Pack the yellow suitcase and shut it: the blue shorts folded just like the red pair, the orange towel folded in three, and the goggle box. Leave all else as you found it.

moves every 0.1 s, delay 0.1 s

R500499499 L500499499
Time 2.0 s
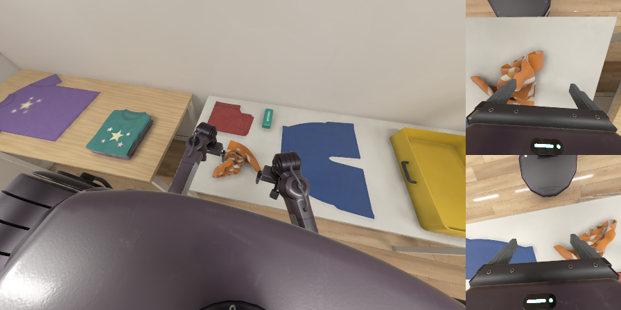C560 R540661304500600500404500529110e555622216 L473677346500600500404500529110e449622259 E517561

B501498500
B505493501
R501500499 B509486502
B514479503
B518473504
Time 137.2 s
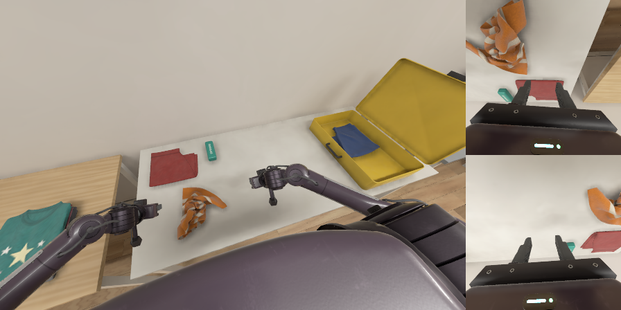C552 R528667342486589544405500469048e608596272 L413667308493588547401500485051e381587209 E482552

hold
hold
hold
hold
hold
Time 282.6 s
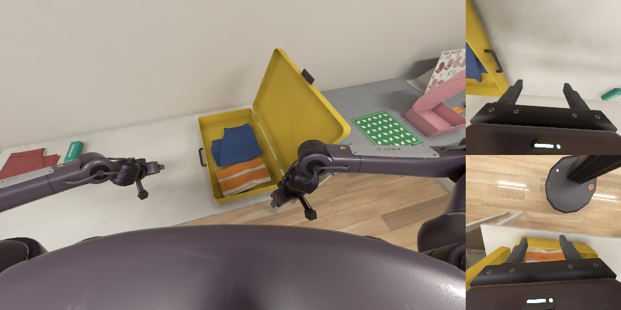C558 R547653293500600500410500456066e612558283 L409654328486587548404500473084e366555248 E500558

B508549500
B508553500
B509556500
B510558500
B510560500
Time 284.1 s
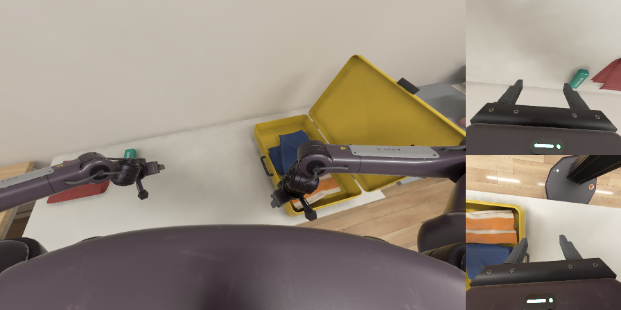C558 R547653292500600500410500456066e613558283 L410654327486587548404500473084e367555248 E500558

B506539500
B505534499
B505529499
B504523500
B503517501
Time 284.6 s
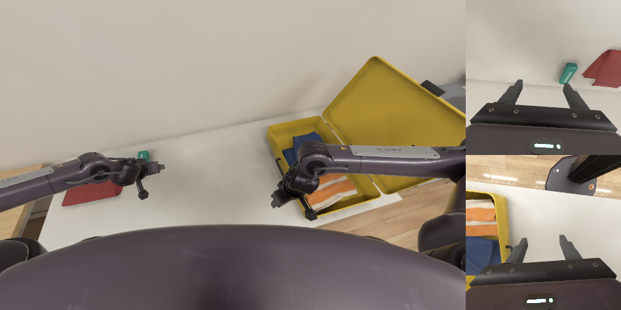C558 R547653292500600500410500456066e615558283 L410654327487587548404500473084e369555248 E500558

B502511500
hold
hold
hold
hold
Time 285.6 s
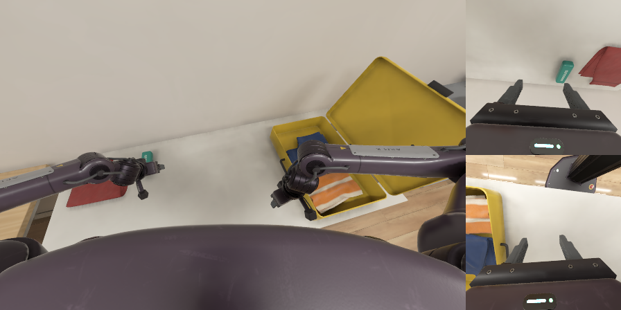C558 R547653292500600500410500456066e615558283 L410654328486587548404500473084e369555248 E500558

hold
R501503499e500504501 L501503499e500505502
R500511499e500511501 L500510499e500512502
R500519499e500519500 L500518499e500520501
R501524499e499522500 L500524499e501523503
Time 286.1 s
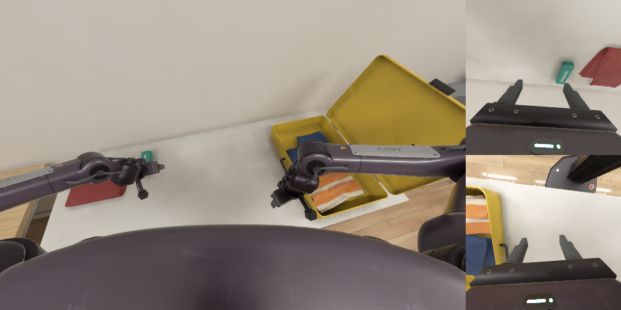C558 R547653292500600500410500456066e615560283 L409654328486587548404500473084e369556248 E500558

R501526499e499523501 L501526499e501523504
R501523499e499522501 L501522499e501522503
R500519499e500521500 L501519499e500522501
R500514498e500518500 L501514499e500519500
R501508498e500511500 L500507498e500513500
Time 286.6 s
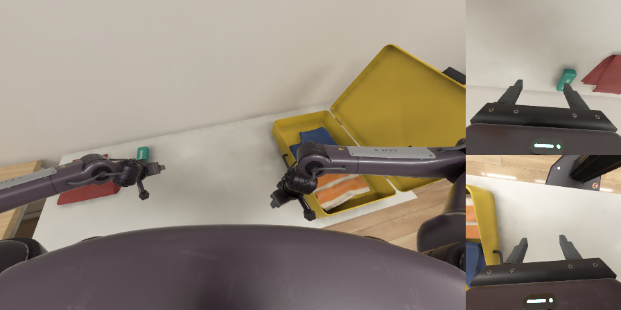C558 R547655292500600500410500456066e615560283 L409655328486587548404500473084e369556248 E500558

hold
hold
hold
hold
L497501501
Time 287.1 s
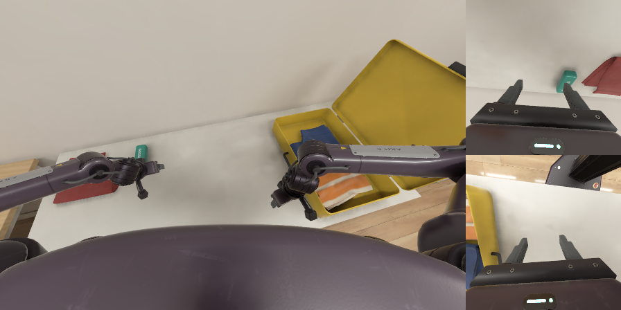C558 R547653292500600500410500456066e615558283 L409654328486587548404500473084e369554248 E500558

L492501503
L486501505
R500499499 L482502506500501500500
L478503509
L475505512
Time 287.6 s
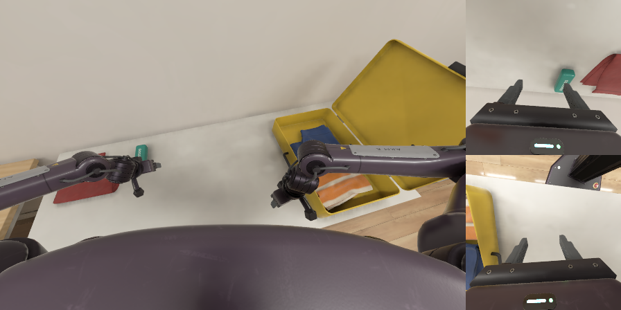C558 R547653292500600500410500456066e615558283 L402655331487587548404500473084e369554247 E500558

L474507513500501500500
L475508514
L476509514501501500500
L477510514
L478511514500501500500
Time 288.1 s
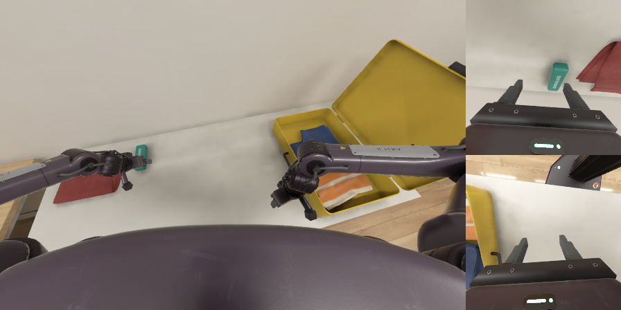C558 R547653292500600500410500456066e615558283 L388660339488587548403500475084e370555249 E500558

R501500499 L480511514500502500500
L482512515
L484513515
L485514516
L485515516
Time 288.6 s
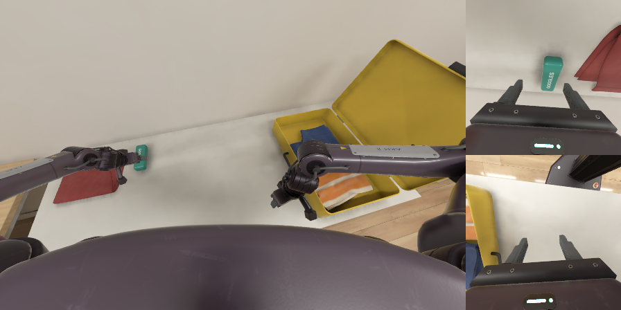C558 R547653292500600500410500456066e615558283 L377667348489587548403500477084e372560256 E500558

L486518516
L487520516500501501500
L490521516e514515524
L493522515
L495521515
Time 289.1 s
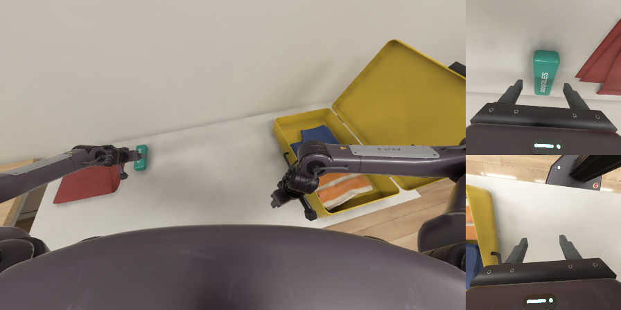C558 R547653292500600500410500456066e615558283 L370679357489587548403500478084e378569268 E500558

L497522512
L498519510
L499515507
L500511505
L501507503
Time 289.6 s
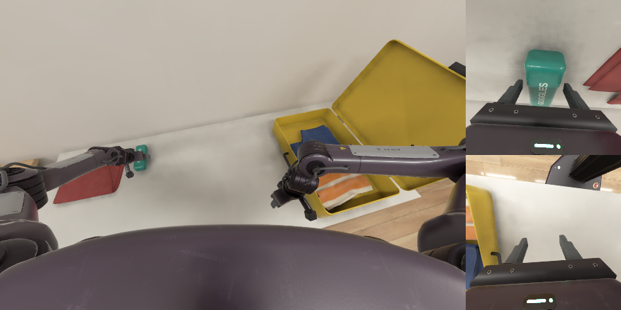C558 R547653292500600500410500456066e615558282 L368690363489587548403500478084e387578275 E500558

L500503501
hold
L501499499
hold
L501499499501500500494
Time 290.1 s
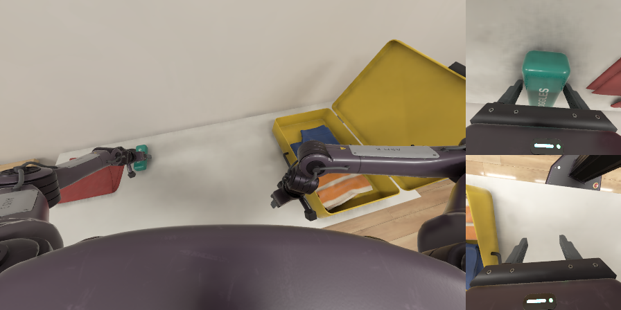C558 R547653292500600500410500456066e615558282 L368692364489587548403500478084e388580276 E500558

L501498499
L501497498
L500496499500500500494
L500497499
L501498499500500500494
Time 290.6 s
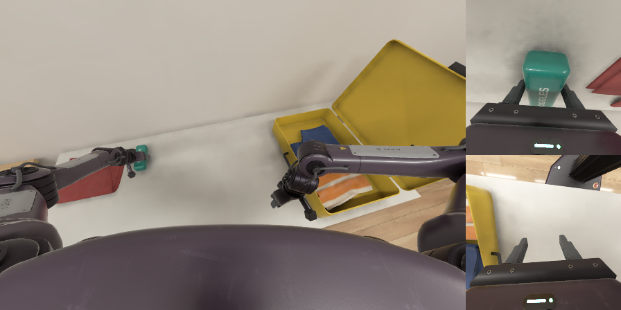C558 R547653292500600500410500456066e615558282 L368692364489587549403500478073e388579276 E500558

hold
L500499499500500500494
hold
L501499498500500500494
hold
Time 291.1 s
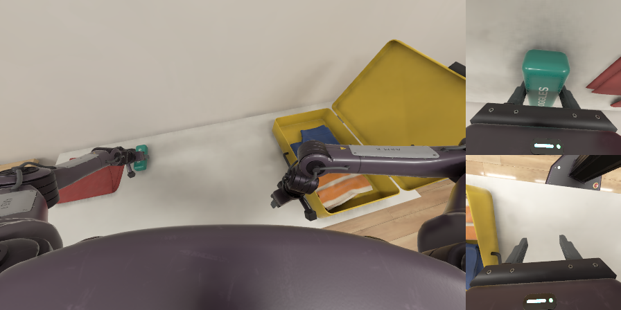C558 R547653292500600500410500456066e615558282 L368692364489587549403500478058e388579276 E500558

L501498499500500500494
hold
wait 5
L501492498
L502485498
L502479497
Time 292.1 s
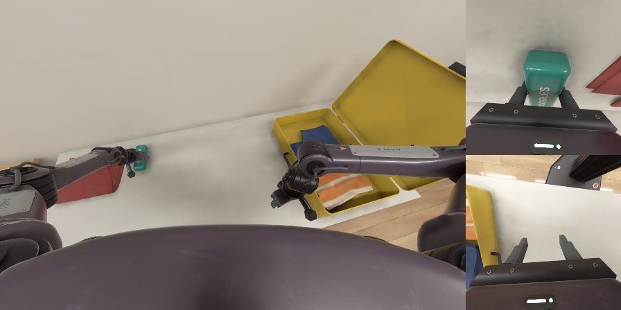C558 R547653292500600500410500456066e615558282 L368690364489587549403500477057e386577274 E500558

L503475496500499501500
L505470495e486480491
L508468494e487479491
L513470494500498500500
L519473493500497500500
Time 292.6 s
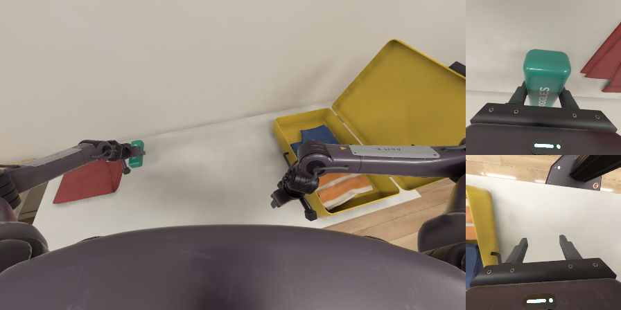C558 R547653292500600500410500456066e615558282 L370675362487587548403499476057e378566268 E500558

L526476493500497500500
L531476494500496500500
L536479493500496500500
L538482493500497500500
L538485493500497500500
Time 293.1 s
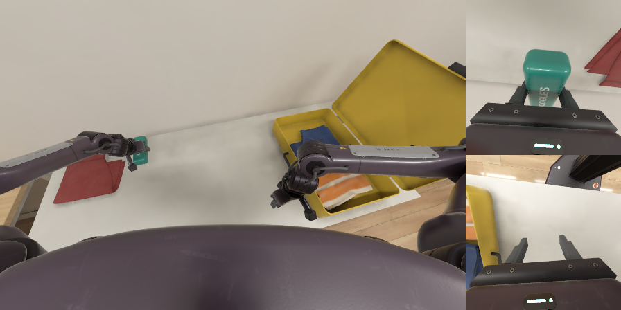C558 R547654292500600500410500456066e615558283 L386663359484587548405499469057e375562264 E500558

L536488493500496500500
L535490493500497500500e505501511
L535492493500497500500e506502513
L535492492500497500500e507504513
L537493492500497500500e509505516
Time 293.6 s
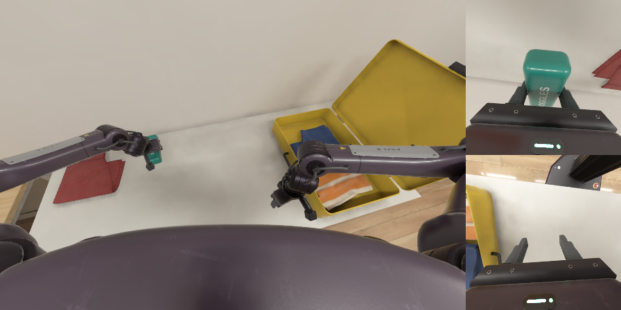C558 R547653292500600500410500456066e615558283 L406657355481586547407500463057e377563269 E500558

L537494492500496500500
L536495492500497500500
L531496493500497500500
L526498494
L520499495500498500500
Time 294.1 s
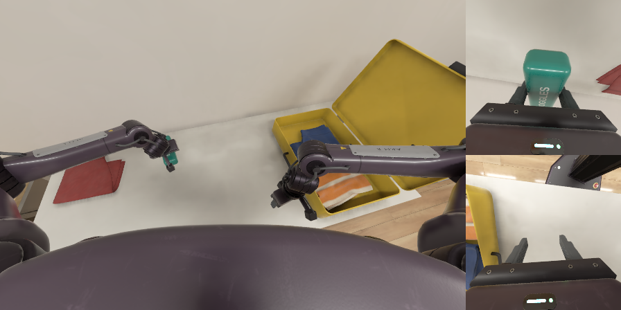C558 R547653292500600500410500456066e615558282 L424655352478586545409500458057e383567277 E500558

L514499496
L507498498
hold
hold
hold
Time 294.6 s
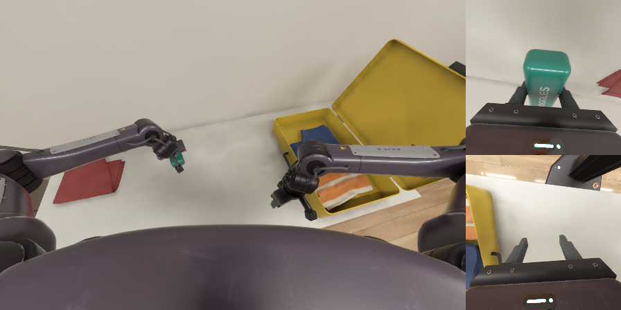C558 R547653292500600500410500456066e615558282 L429654351478586545410500456057e385568279 E500558

hold
hold
L500500499
L499500499
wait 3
B501498499
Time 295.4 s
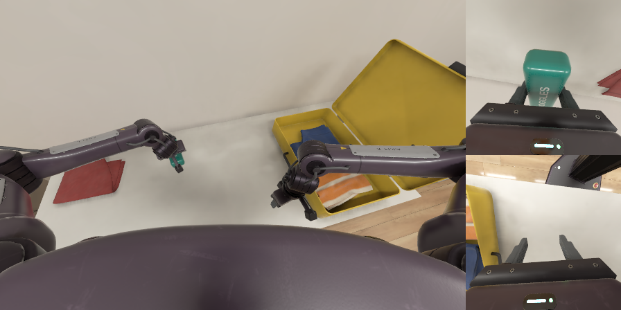C558 R547653292500600500410500456066e615558282 L429655351478586545410500456057e385568279 E500558

B503491495
B507482490
L504499500 B511473486
B514464481
B516456476
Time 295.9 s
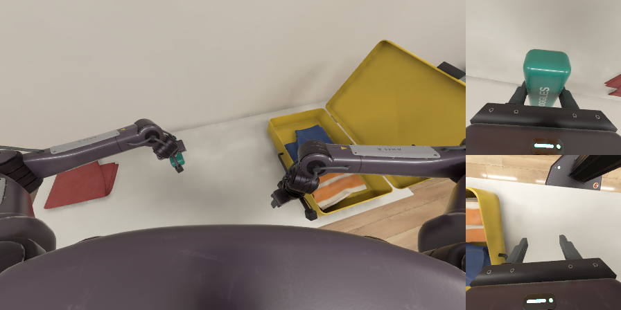C558 R548653293500600500410500456066e620558283 L430655351478587545410500456057e390568282 E500558

B518450473
B520446471
B522442469
B523439467
B523438466
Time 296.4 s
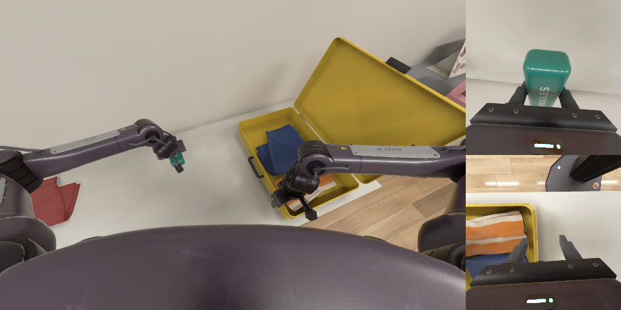C558 R547653292500600500410500456066e619558282 L429655351478586545410500456057e389568282 E500558

B522438466
B522440467
B521443469
B519447472
B517453475
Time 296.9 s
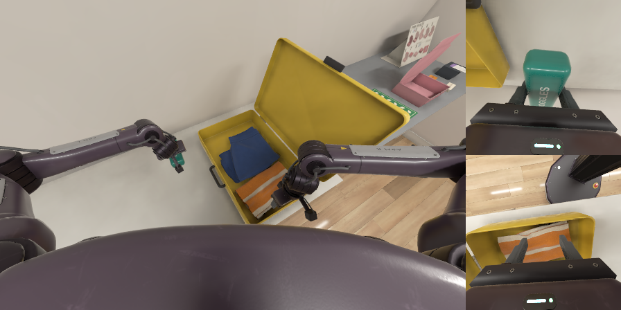C558 R546653292500600500410500456066e617558282 L429655350478586545410499456057e387568281 E500558

B515461479
B512469483
B509477487
B505486492
hold
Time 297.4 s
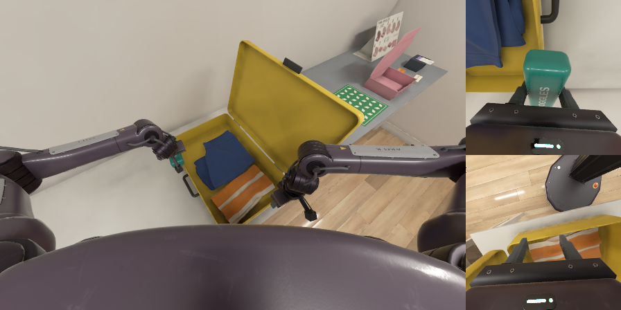C558 R546653292500600499410499456066e614558282 L428655350477586545410499456057e384568279 E500558

hold
hold
hold
hold
hold
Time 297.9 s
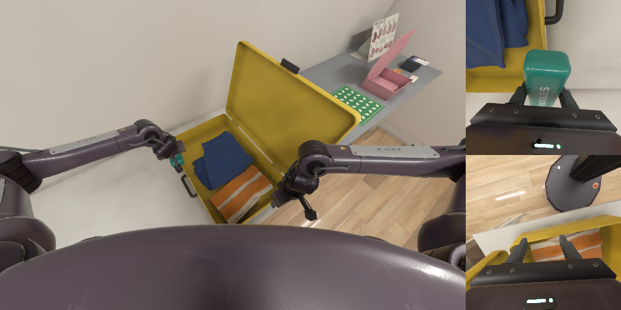C558 R547653292500600500410500456066e615558283 L429655351478587545410500456057e385568279 E500558

hold
hold
hold
hold
L504499504
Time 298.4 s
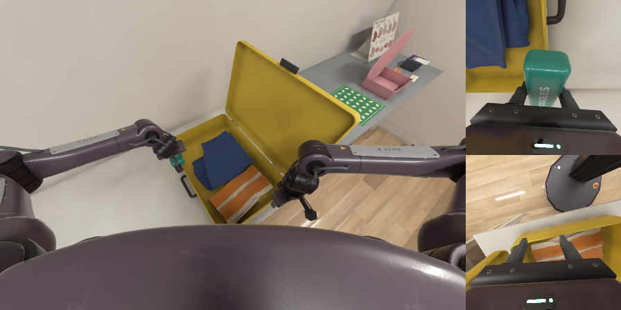C558 R547653292500600500410500456066e615558282 L429655351478586545410500456057e385568279 E500558

L509500510500499500500
L513501516500498500500
L515502520500498500500
L516504522500498500500
L516506522501498500500
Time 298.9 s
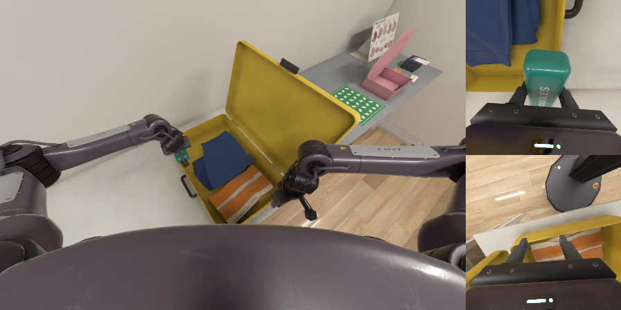C558 R547653292500600500410500456066e615558282 L435656359477587544411500454057e393572287 E500558

L512508519501498500500
L508511516501498500500
L506517515500498500500e519506512
L504523513e519507510
L502526511501499500500e517509507
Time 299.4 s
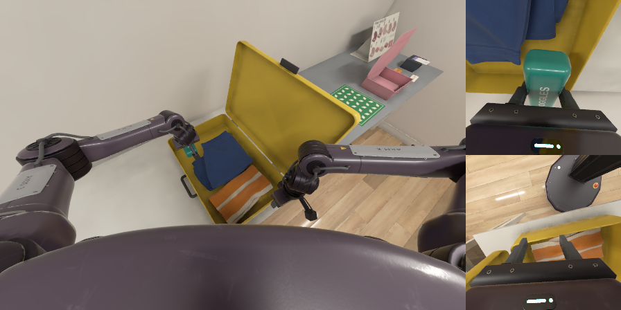C558 R547653292500600500410500456066e615558282 L440664370475587543413500450057e404576294 E500558

L500529508
L499529505
L498527502500500499500
L498526500
L498523500
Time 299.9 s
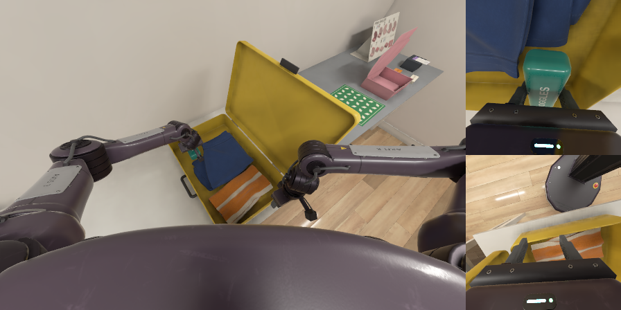C558 R547653292500600500410500456066e615558282 L440680374475587543414500449057e411582295 E500558

L499518499
L499511499
L500505498
hold
L500499499
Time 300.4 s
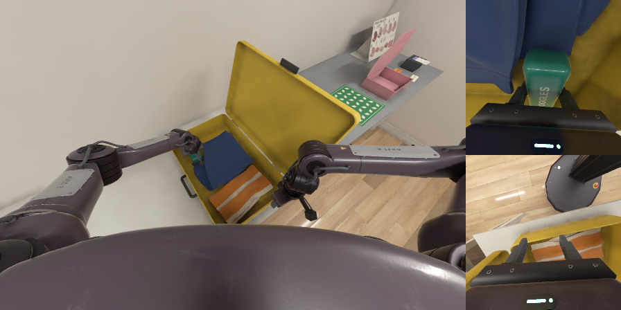C558 R547653292500600500410500456066e615558282 L440688374475587543414500450057e413585295 E500558

hold
hold
L500500499
L500501499
L500502498
L499502499
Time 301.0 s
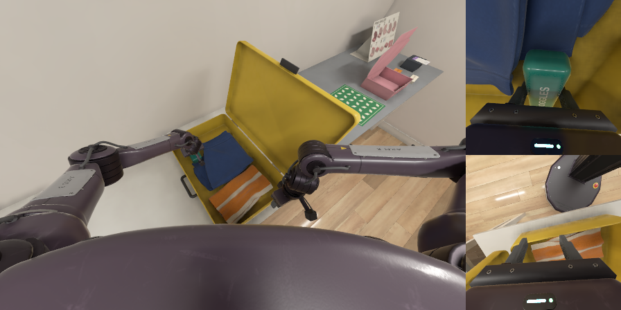C558 R547653292500600500410500456066e615558282 L440689374475587543414500450057e414585295 E500558

L499502499
L500501499e506499503
L500501499
L500502499
L500503498
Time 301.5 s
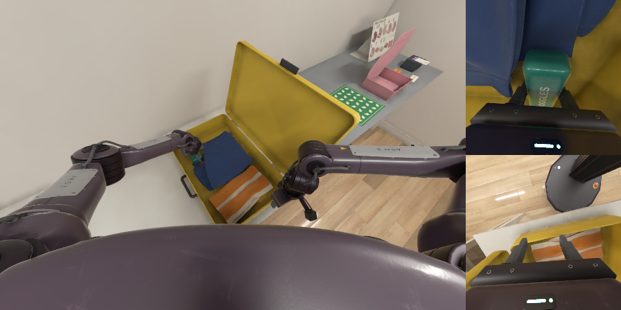C558 R547653292500600500410500456066e614558282 L439690375475587543414500450057e415585295 E500558

L500499498
hold
hold
L500499499
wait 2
L500499499500500500510
L500499499500500500506
hold
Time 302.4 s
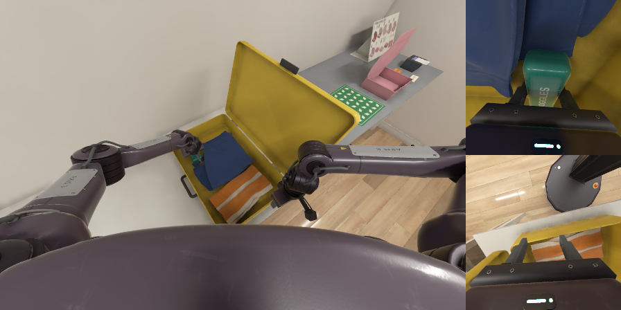C558 R547653292500600500410500456066e615558282 L440690374475587543414500450057e415585295 E500558

hold
hold
hold
L500499498501500500506
hold
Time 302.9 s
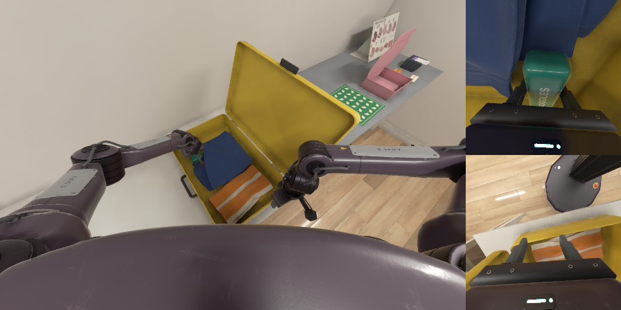C558 R547653292500600500410500456066e614558282 L440690374475587543414500450063e415585295 E500558

L499499499
hold
hold
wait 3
L500497498
L500492498
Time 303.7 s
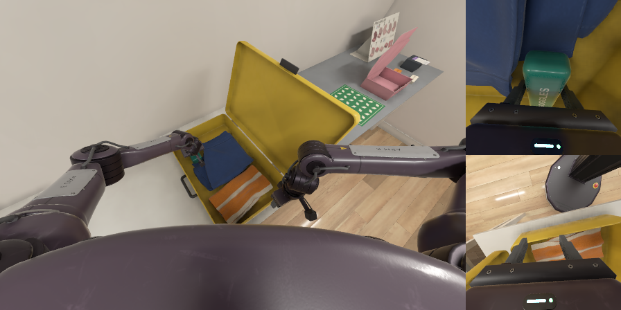C558 R547653292500600500410500456066e614558282 L440689374475586544414500450069e414585295 E500558

L500486497
L501482496
L503477495
L503472493
L503468490e489488500
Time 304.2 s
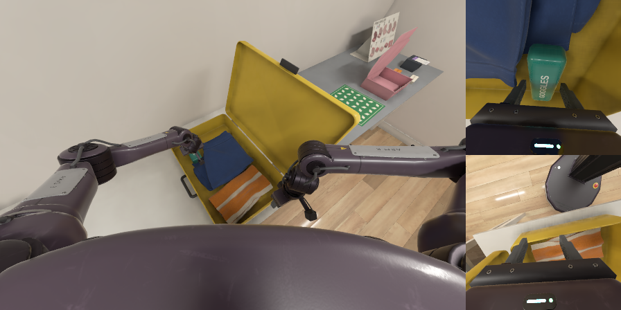C558 R547653292500600500410500456066e615558282 L441680372475586544414501450069e408581294 E500558

L503465487499501500500e487486500
L502464484498502500500
L500465481498503500500
L499470479498503499500
L498477477497503499500
